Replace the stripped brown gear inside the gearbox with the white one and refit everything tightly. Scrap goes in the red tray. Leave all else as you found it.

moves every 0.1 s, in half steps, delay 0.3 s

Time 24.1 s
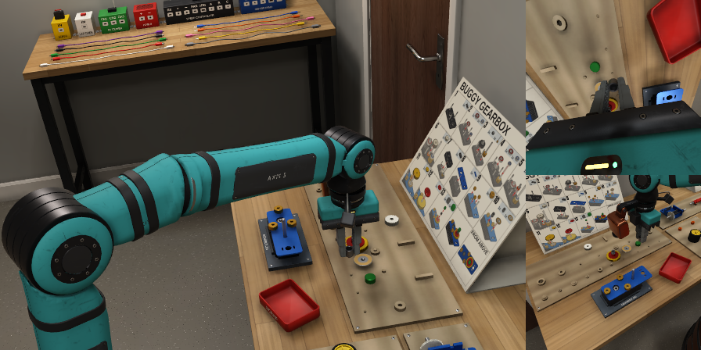C532 R527717510499600500401499486017

R520546475
R508532489
R501516496500500498500
hold
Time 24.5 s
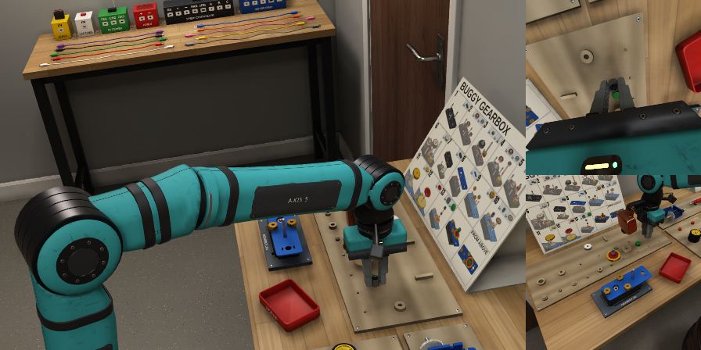C532 R537727498499600500401499486017

hold
hold
R498498500500500500510
hold
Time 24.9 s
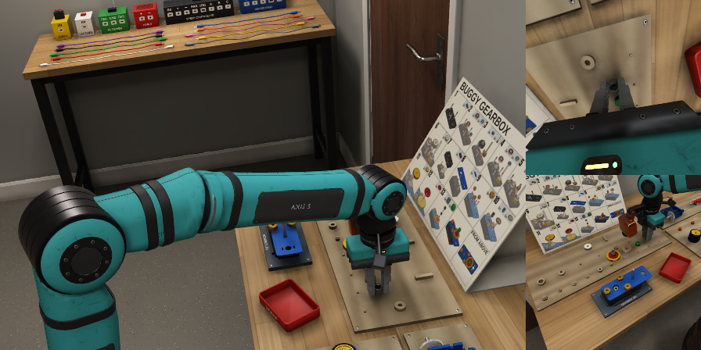C532 R537730497500600500401500486017

hold
hold
R496494499
R496482501500502500500
R493468507500510500500
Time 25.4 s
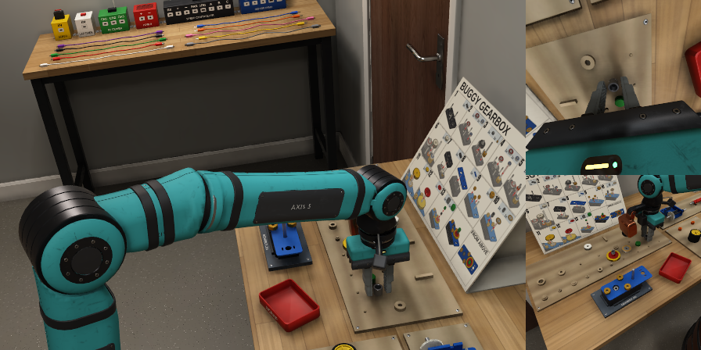C532 R537730497500600500401500486027

R481458524500540500500
R464454544500576500500
R450460561500602500500
R442470572500614498500
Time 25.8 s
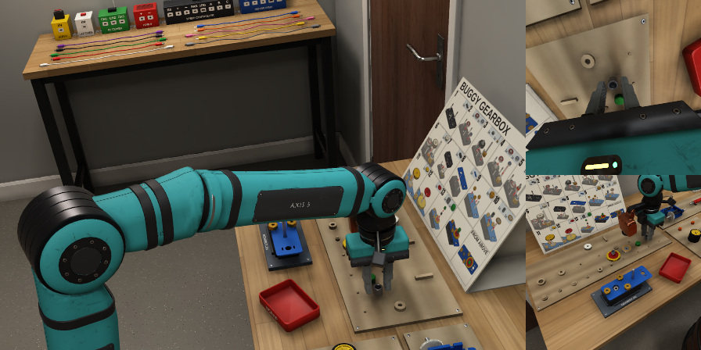C532 R537727498500600500401500490027

R439478575500618500500
R438480580502620499500
R439480579502620499500
R438480580501620499500
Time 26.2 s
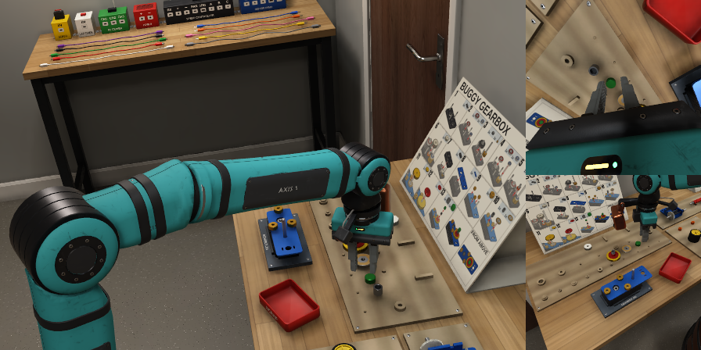C532 R529721508500600499411500546027

R437480578500620500500
R437482578502620501500
R438482578502620501500
R437484580502620500500
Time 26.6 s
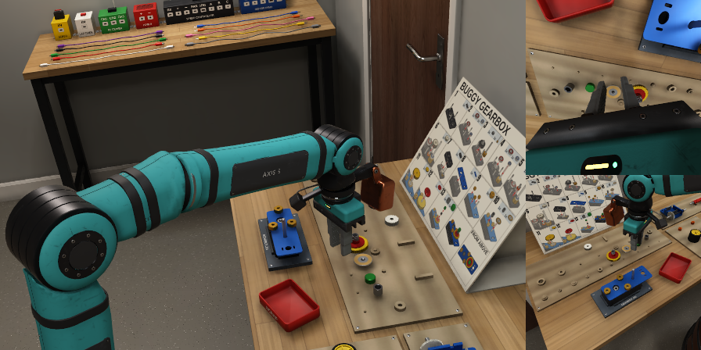C532 R520719521501600500455500590027

R438488579500620500500
R438492580500620500500
R438494580500620500500
R436494579501620502500
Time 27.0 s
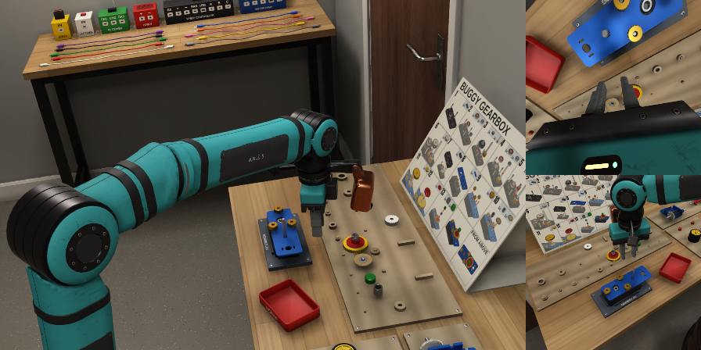C532 R510716534500600500525500597027

R437496578501620501500
R443506573502616501500
R450520563502606501500
R464532545502590500500
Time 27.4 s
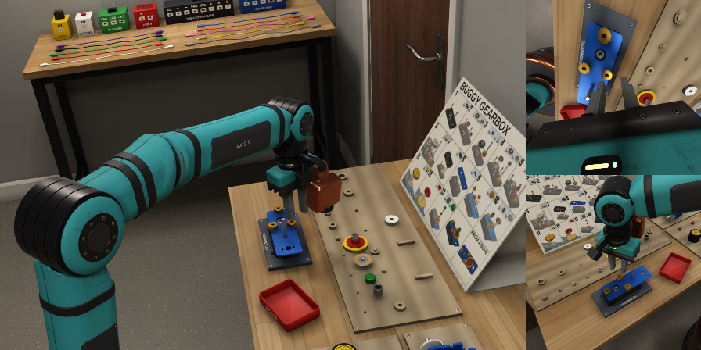C532 R498715550501600500587500549027

R480536524500572500500
R492530508500548500500
R498518500
hold
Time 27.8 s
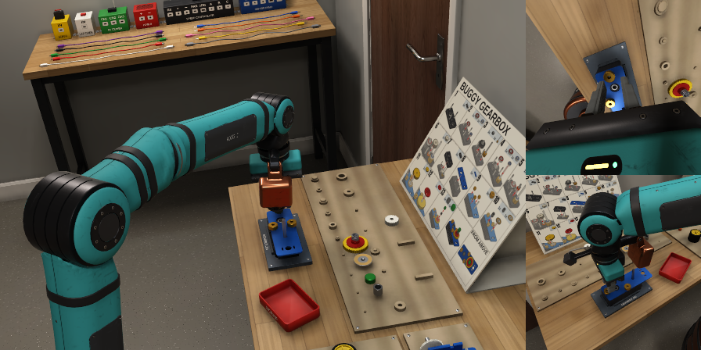C532 R490718560501600500600499495027

hold
hold
R498496501500500500473
R500496500501494502500
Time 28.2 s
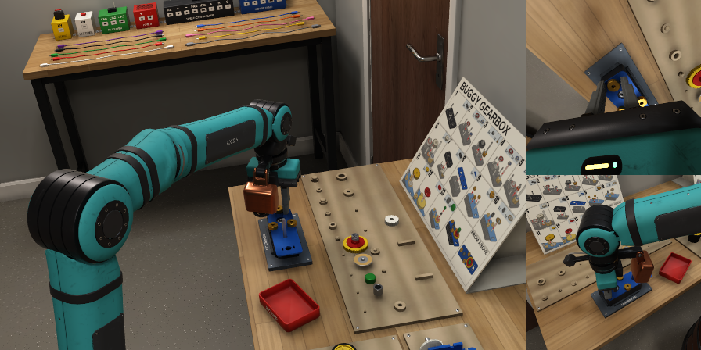C532 R489722561501600500597499475027

R500496500501456502500
R500496498500412500500
R500496498502380500500
R498496498500368500500
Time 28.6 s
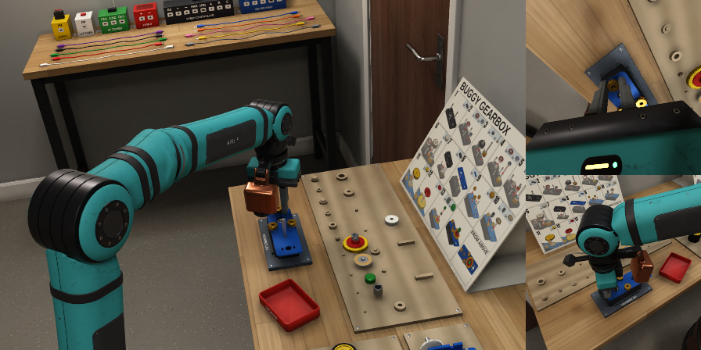C532 R490722561500600500597500477020

R498496498500364500500
R499496497501364498500
R499496497501364498500
R499496499501364499500
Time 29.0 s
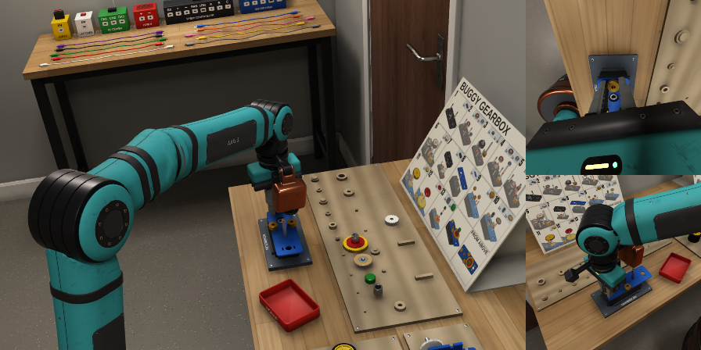C532 R489722561500600500585500552019

R499496498500364500500
R499496498500364500500
R500496498500366500500
R500496500500366500500
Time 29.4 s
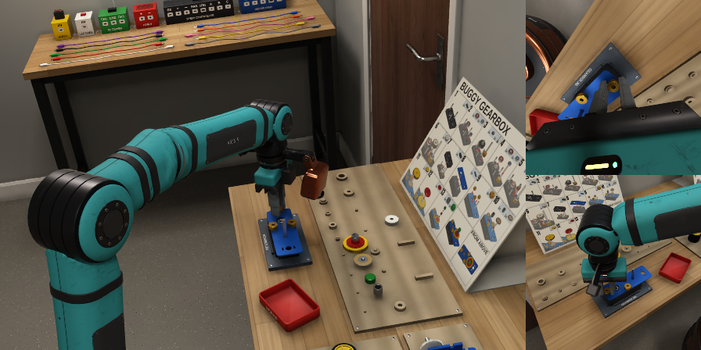C532 R489722561500600500530500595019

R500496500500364500500
R498496499500364500500
R498496499502364501500
R499496499501364501500
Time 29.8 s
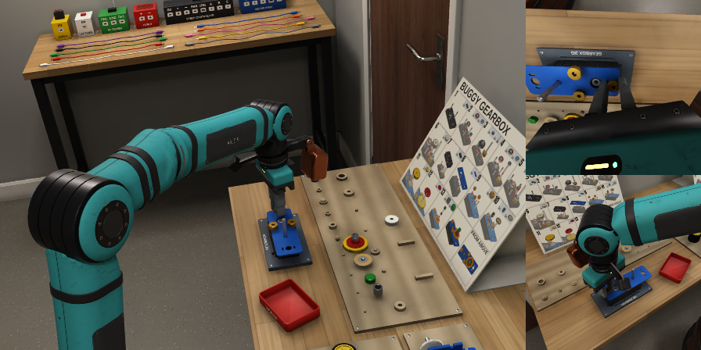C532 R490722561500600500452500588019

R499496498501364502500
R497496499500364500500
R498496500500364500500
R498496500500364500500
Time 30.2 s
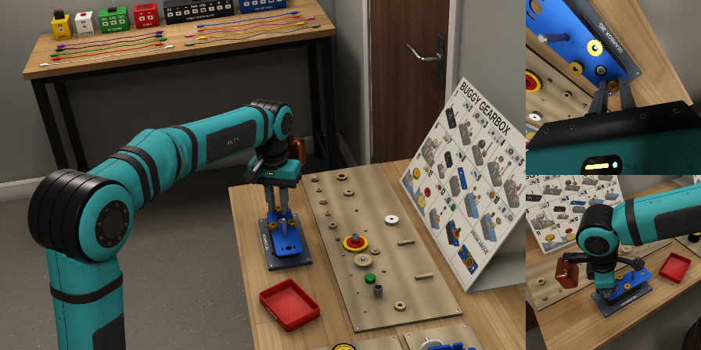C532 R490722561500600500401500515019

R498496500500364500500
R498496499500366500500
R498496499500366500500
R497496500500364500500
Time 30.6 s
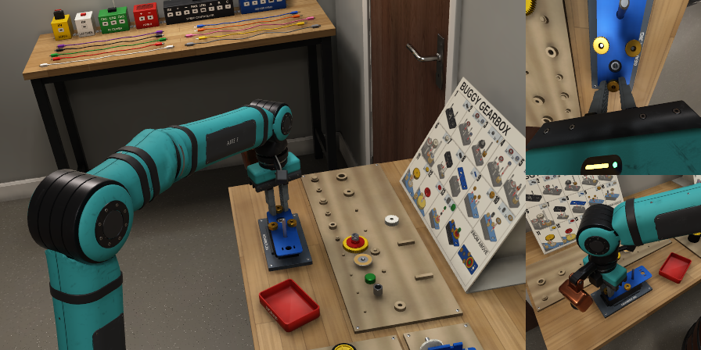C532 R490722561501600500421500439019

R497496499500364500500
R497496499500364500500
R498496498500364500500
R498496498500364500500
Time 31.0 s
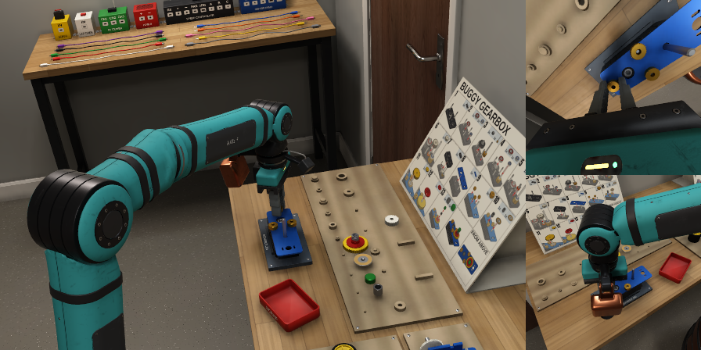C532 R490722561500600500490500401019

R498496499498384499500
R498496499498428499500
R498496499500468500500
hold
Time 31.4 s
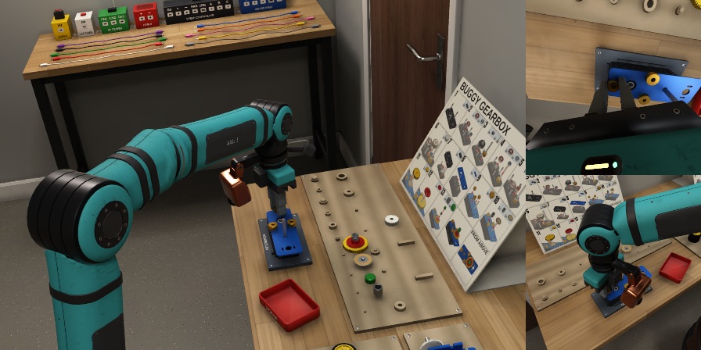C532 R490722561500600501557500418019

R499496499500498500500
hold
R499496499500504500510
R499496499500540500506
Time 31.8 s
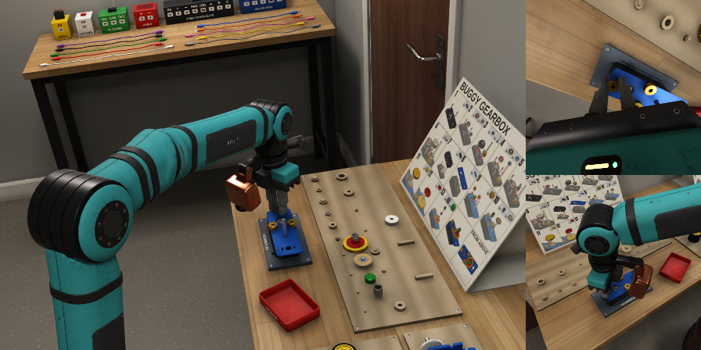C532 R490722561500600500573500432019

R497496497500584500500
R497498497500618500500
R498498499500632500500
R498498499500636500500
R498498500500636500500
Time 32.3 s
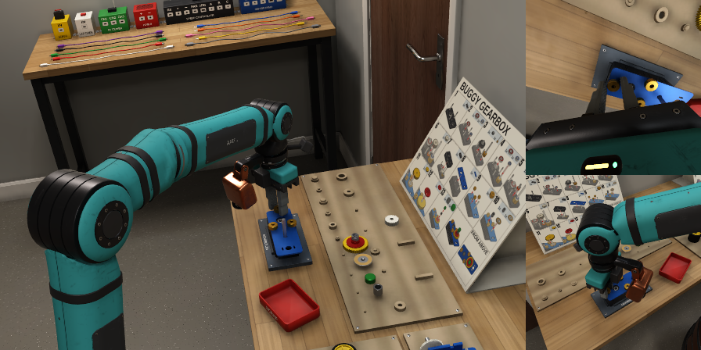C532 R490722561500600500558500419025

R498498498502636500500
R500498498502636500500
R499498498502636499500
R499498498500636500500
